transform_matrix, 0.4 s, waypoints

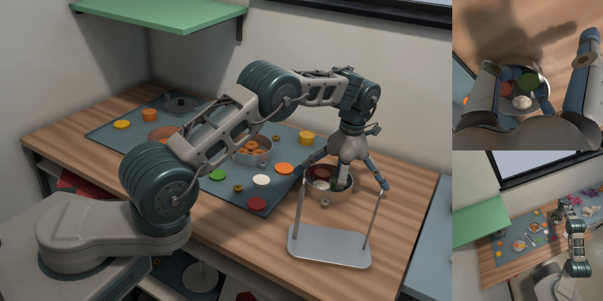R 636 -331 36, 0 0 -100, -95 -32 0, 40, tips 0 -29 157, 116 0 145, 0 30 158, -116 0 145. Base. Camera -223 -524 667, 70 46 -55, 56 -83 2
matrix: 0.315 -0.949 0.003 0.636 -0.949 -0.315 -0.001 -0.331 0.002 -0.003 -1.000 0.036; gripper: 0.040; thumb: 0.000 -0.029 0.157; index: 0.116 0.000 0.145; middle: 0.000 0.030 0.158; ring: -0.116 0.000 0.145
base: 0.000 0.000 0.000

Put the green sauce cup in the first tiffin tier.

matrix: 0.314 -0.949 0.003 0.636 -0.949 -0.314 0.000 -0.331 0.001 -0.002 -1.000 0.036; gripper: 0.049; thumb: 0.000 -0.033 0.158; middle: 0.000 0.034 0.158
